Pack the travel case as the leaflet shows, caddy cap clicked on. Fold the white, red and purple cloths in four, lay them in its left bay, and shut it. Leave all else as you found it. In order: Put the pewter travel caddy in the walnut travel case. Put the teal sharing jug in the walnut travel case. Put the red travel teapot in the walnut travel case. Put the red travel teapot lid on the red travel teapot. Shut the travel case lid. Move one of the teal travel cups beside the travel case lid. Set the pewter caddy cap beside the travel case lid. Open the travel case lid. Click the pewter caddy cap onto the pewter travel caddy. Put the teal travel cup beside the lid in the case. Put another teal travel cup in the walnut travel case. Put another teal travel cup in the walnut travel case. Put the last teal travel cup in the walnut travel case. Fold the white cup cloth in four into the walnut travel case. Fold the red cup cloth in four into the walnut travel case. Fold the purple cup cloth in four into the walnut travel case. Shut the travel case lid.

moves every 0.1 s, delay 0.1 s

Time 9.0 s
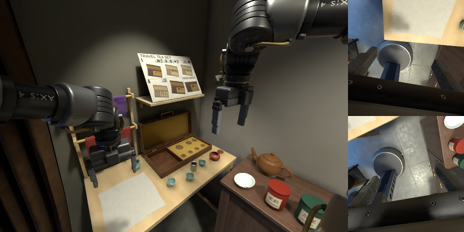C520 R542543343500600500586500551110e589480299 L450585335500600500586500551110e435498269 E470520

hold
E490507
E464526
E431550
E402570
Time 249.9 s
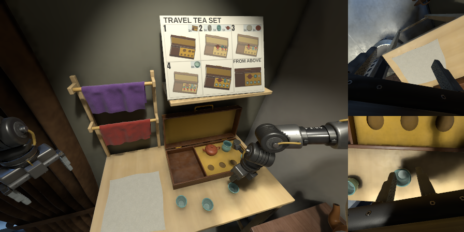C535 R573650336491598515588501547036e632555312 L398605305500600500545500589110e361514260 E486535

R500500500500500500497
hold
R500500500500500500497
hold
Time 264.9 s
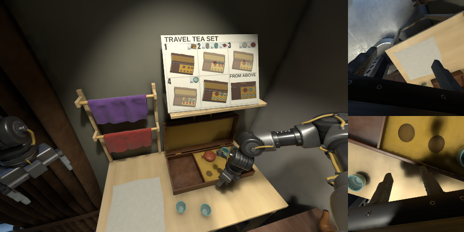C535 R561665340488599512570500571055e621564323 L398605305500600500545500589110e361514260 E486535

Re497493501 L500484500e500484501
R500499500e498495500 L500487500e500487500
Re499496500 L500491500e500490500
L500494500
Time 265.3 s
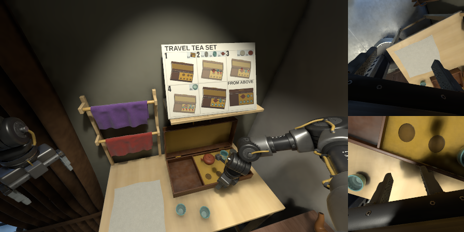C535 R561673340488599512570500571055e620568323 L398605305500600500545500589110e361514260 E486535

hold
hold
hold
R489500486500495500511
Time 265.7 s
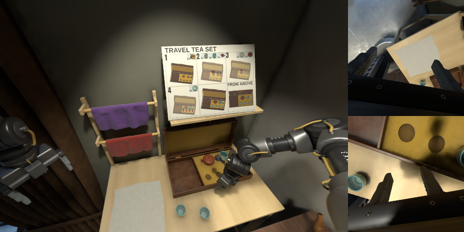C535 R561674340488599512570500571055e619569323 L398605305500600500545500589110e361514260 E486535

R477501473500491500500
R470502466501489500500
R471502467501489500500e478509513
R471502466500489500500
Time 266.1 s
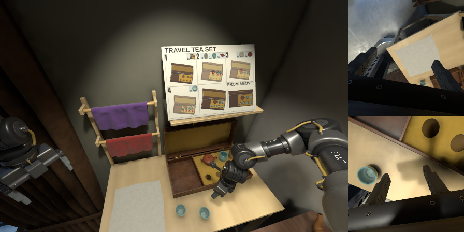C535 R552674330486598511562500579066e615571326 L398605305500600500545500589110e361514260 E486535

R471502467500489500500
R472502467500489500500
R474502469500490500500
R483506478500493500500
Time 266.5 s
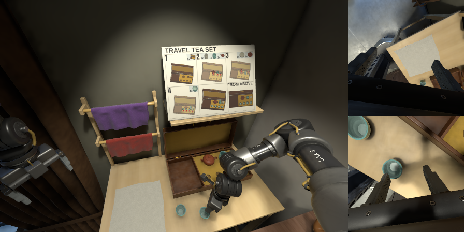C535 R541676316485598509548499587066e604576331 L398605305500600500545500589110e361514260 E486535

R492511489
R499514495
R500513497
R501508498
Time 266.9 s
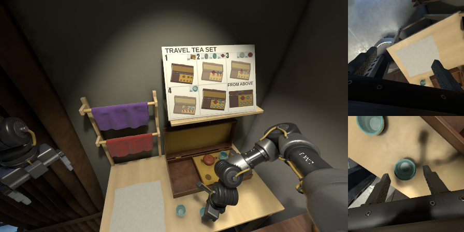C535 R538680311485598509545499589066e598582333 L398605305500600500545500589110e362514260 E486535

hold
hold
hold
hold
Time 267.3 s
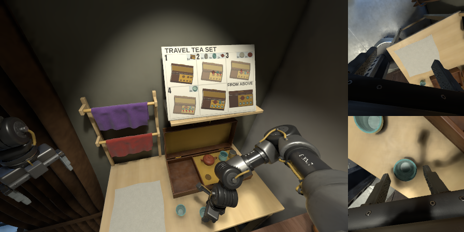C535 R538681311485598509545499589066e599584332 L398605305500600500545500589110e362514260 E486535

R499503500
R499507500
R498509500
R498508501
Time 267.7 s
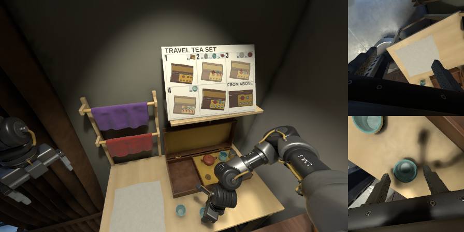C535 R537683311485598509545499589066e598585332 L398605305500600500545500589110e361514260 E486535

R498508501e497503500
R498509500
R498508500
R498508500
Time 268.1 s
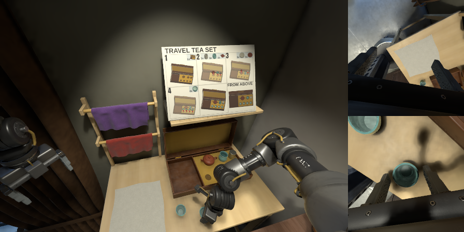C535 R536687311485598509545499589066e597587331 L398605305500600500545500589110e361514260 E486535

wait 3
R500500500500500500496
hold
hold
R500500500
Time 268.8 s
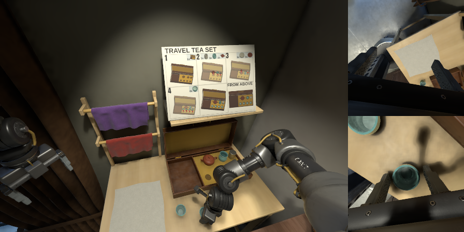C535 R536689312485598509545499589066e597589331 L398605305500600500545500589110e361514260 E486535

hold
R500500500500500500496
hold
R500500500500500500496
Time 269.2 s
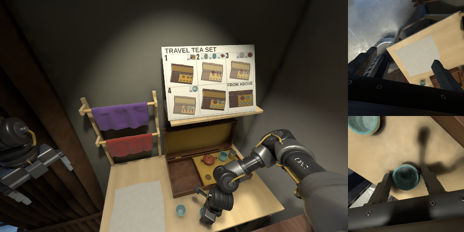C535 R536689312485598509545499589060e597589331 L398605305500600500545500589110e361514260 E486535

hold
R500500500500500500496
hold
R500500500500500500496
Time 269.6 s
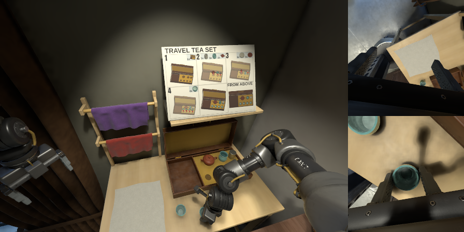C535 R536689312485598509545499589052e597589331 L398605305500600500545500589110e361514260 E486535

hold
R500500500500500500496
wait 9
R500498500
R500496500
R500494500
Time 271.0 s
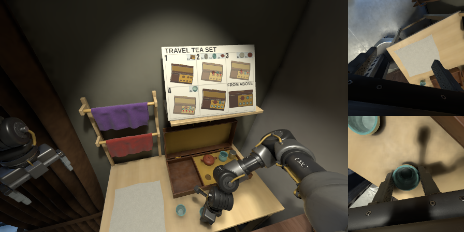C535 R536689312485598508545499590049e597588331 L398605305500600500545500589110e361514260 E486535

R500493500
R500495500
hold
hold
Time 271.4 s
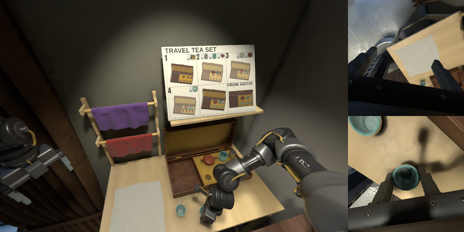C535 R536686312485598509545499590049e597587332 L398605305500600500545500589110e361514260 E486535

R500495500
R500490501
R500487502
R499487503
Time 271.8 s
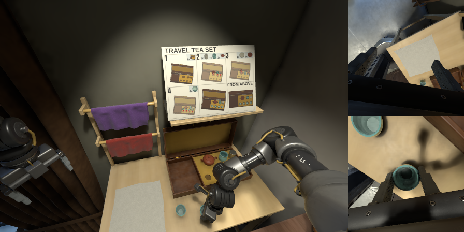C535 R536684312485598509545499589049e597586332 L398605305500600500545500589110e361514260 E486535

R498484507
R499481510
R506484515499503500500
R514491520500507500500e517485497
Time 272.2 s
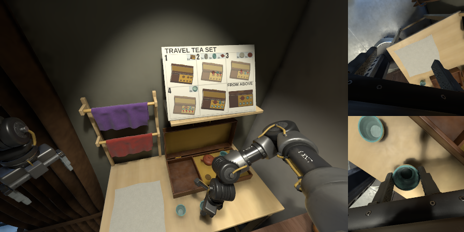C535 R536677315484598509545499589049e597581334 L398605305500600500545500589110e362514260 E486535

R520494522500508500500e522485494
R520495523500508500500
R520494522500508500500
R520495523500509500500
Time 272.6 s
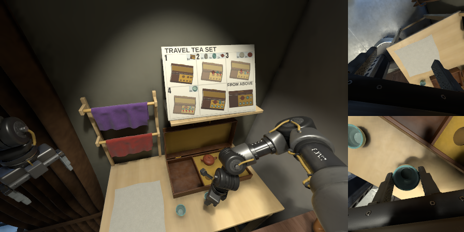C535 R543674324486598510555500584049e604574332 L398605305500600500545500589110e361514260 E486535

R519497523500510500500
R519499525500511500500
R519500526501512500500
R519501525501512500500
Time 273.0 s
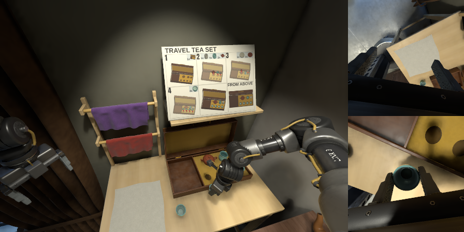C535 R551673334487598512566500575049e612571328 L398605305500600500545500589110e362514260 E486535

R519501525500512500500
R518500525500512500500e506493497
R517500524
R516501523
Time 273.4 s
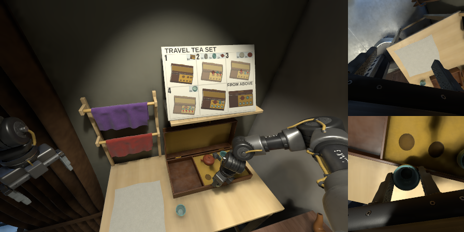C535 R558673344489598514578500563049e616570326 L398605305500600500545500589110e361514260 E486535

R516502522
R516501523
R516501523500501500500
R514502521
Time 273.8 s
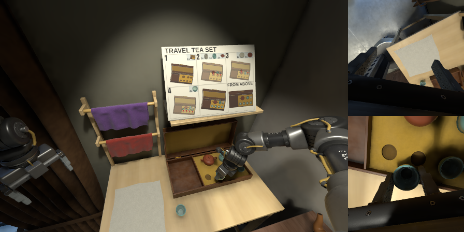C535 R565674354489598514578500563049e618568325 L398605305500600500545500589110e361514260 E486535

R508505516
R502509510
R499511507
R498511506
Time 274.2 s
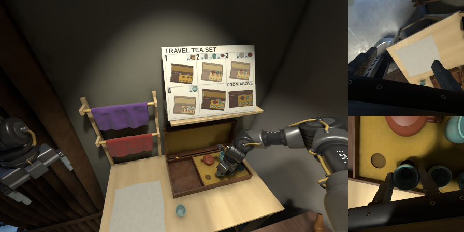C535 R568677360489598514579500562049e617569325 L398605305500600500545500589110e361514260 E486535

R499506504
R500502501
hold
hold
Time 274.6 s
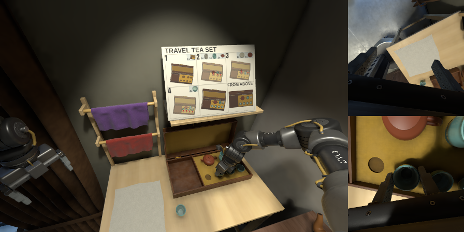C535 R567679361489598514579500562049e615571326 L398605305500600500545500589110e361514260 E486535

hold
R500501500
R500502500
R500503499
R500503499
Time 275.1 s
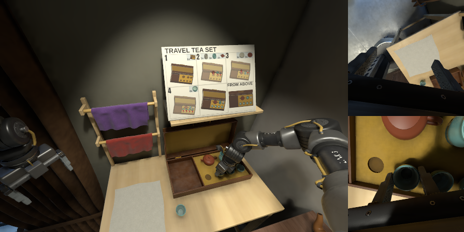C535 R567680361489598514579500562049e615571326 L398605305500600500545500589110e361514260 E486535

R500503499
R500503500
R500503500
R500503500
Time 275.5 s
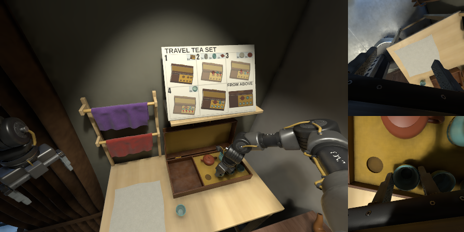C535 R568681361489598514579500562049e615572326 L398605305500600500545500589110e361514260 E486535

R500503500
R500503500
R500504500
R500503500
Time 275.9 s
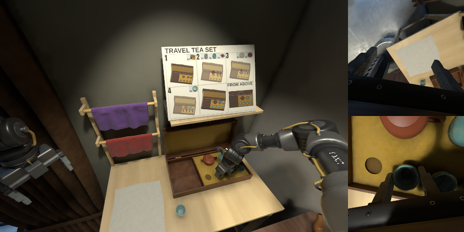C535 R568682361489598514579500562049e614573326 L398605305500600500545500589110e361514260 E486535

R500502499
hold
hold
R500501500500500500510
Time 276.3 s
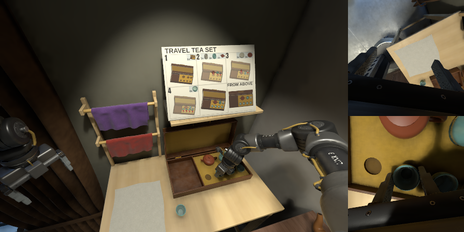C535 R568683361489598514579499562049e614574326 L398605305500600500545500589110e361514260 E486535

R500501500500500500507
hold
hold
hold
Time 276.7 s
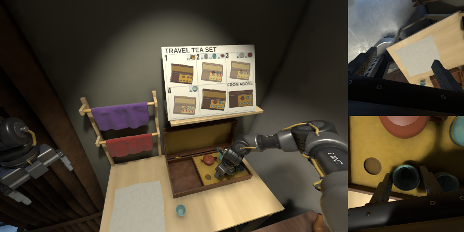C535 R568683361489598514579499562056e614574326 L398605305500600500545500589110e361514260 E486535

hold
R500496499
R500493499e501493501
R500491499
R500491498
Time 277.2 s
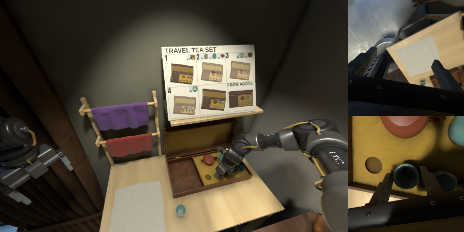C535 R568682361489598514579499562056e614573326 L398605305500600500545500589110e361514260 E486535

R501490497
R501488497
R501487497
R501488497
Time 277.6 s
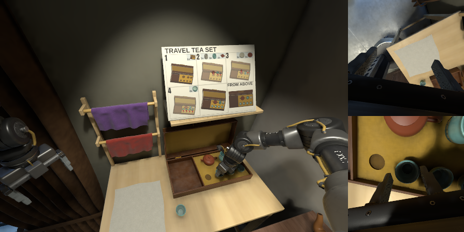C535 R568677360489598514579499562056e616570326 L398605305500600500545500589110e361514260 E486535

hold
R500497499
hold
hold
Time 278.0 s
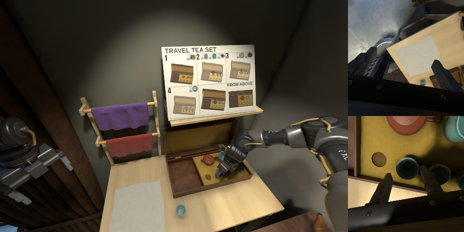C535 R568675359489598514579500562056e618568325 L398605305500600500545500589110e361514260 E486535

hold
R486499490500496500511
R471498480500492500500
R463498474500491500500e482502512
R462498474500491500500
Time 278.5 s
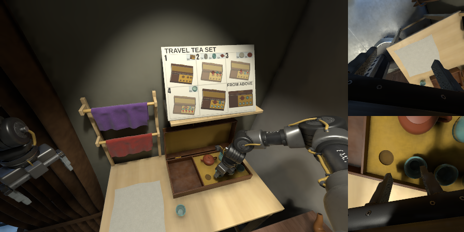C535 R562674355489598514575500566060e616569326 L398605305500600500545500589110e361514260 E486535

R464498475500491500500
R464498475499491500500
R464498474499491500500
R464498474500491500500
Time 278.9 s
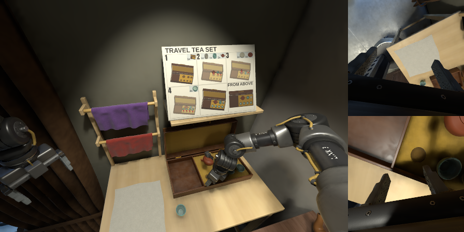C535 R548674345487598512566499575067e608570331 L398605305500600500545500589110e362514260 E486535

R464500473500490500500e469505514
R463502473500490500500e465506514
R464503473500491500500e463508512
R464503472500491500500
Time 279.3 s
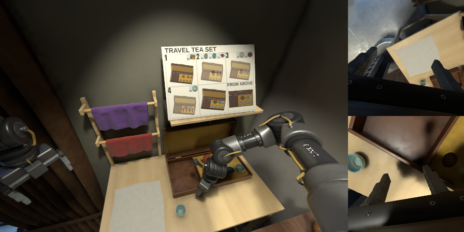C535 R533673334486598510555499583067e595573337 L398605305500600500545500589110e361514260 E486535

R464503472500491500500
R463503472500491500500
R463503472499491500500
R465503474500491500500e457509504
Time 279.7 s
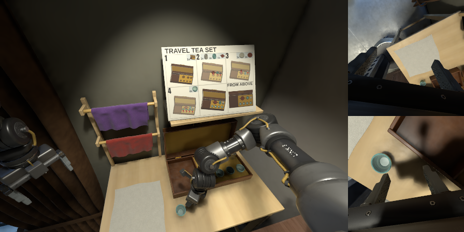C535 R518675322485598508544499590067e578578340 L398606305500600500545500589110e361514260 E486535

R478507482e471509501
R492511490500498500500e488510498
R499514495e498511497
R501513497
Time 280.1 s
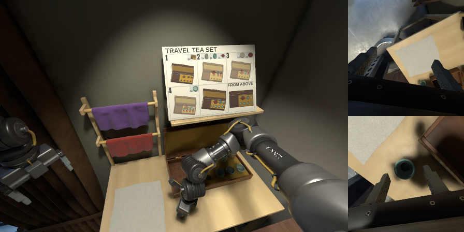C535 R509678315484599507537499593067e566582341 L398606305500600500545500589110e362514260 E486535

R501508498
R500503499
hold
hold
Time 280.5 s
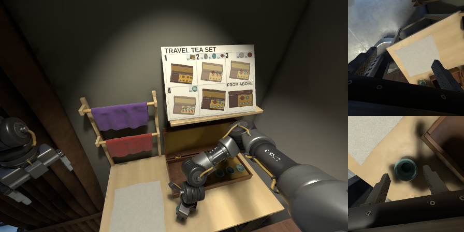C535 R508681314484598507537499593067e565585340 L398605305500600500545500589110e361514260 E486535

hold
R500503500
R500507501
R499509501
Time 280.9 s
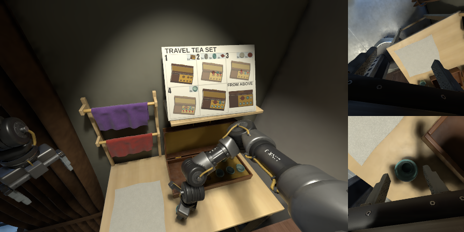C535 R508682314484598507537499593067e566585340 L398605305500600500545500589110e361514260 E486535

R499508501
R498508500
R499509501
R499509501
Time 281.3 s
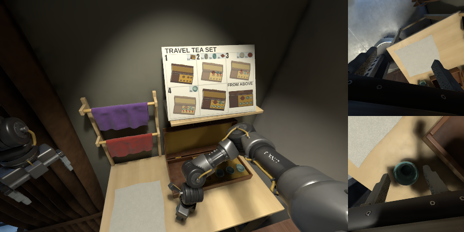C535 R508685314484598507537499593067e566587339 L398605305500600500545500589110e362514260 E486535

R499508501
R499505500
hold
hold
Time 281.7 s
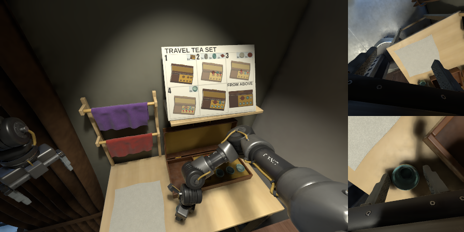C535 R507689314484598507537500593067e566590338 L398605305500600500545500589110e361514260 E486535

hold
R500500500500500500496
hold
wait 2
R500499500500500500496
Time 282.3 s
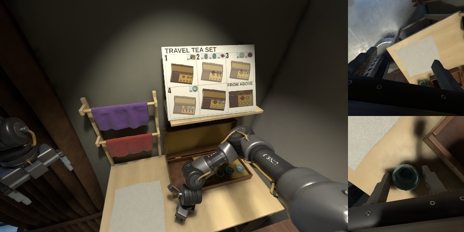C535 R507689314484598507537499593063e566590338 L398605305500600500545500589110e361514260 E486535

hold
R500500500500500500496
hold
R500500500500500500496
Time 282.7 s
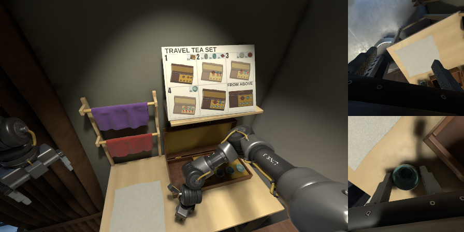C535 R507689314484598507537499593055e566590338 L398605305500600500545500589110e361514260 E486535

hold
R500500500500500500496
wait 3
R501500500500500500496
hold
hold
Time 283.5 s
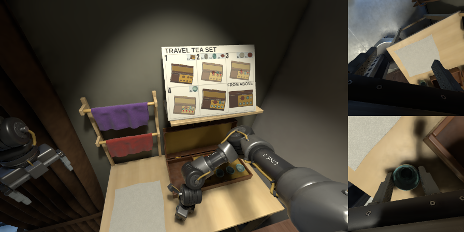C535 R507689314484598507537499593049e566590338 L398605305500600500545500589110e361514260 E486535

R500500500
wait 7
R500498500
R500497500
R500494500
R500493499
